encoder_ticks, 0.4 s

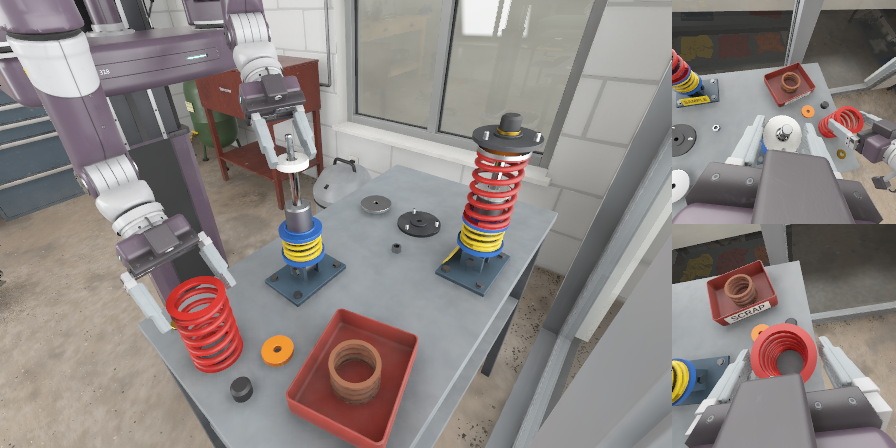R joints -1 45 68 77 0 -54 0, 455 -179 119, 70 2 -71, 3 -100 0, 94. L joints -22 14 60 102 0 -41 0, 444 38 269, 66 -26 -71, -37 -93 0, 54. Torso joints 829. Base. Camera 838 -279 479, -57 59 -57, 74 67 -4
2033,2555,2821,2919,2044,1438,2043,94,1803,2209,2730,3212,2050,1577,2044,54,829,0,0,2048

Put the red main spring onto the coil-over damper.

2034,2555,2820,2919,2044,1439,2043,94,1804,2228,2737,3198,2049,1565,2044,44,829,0,0,2048
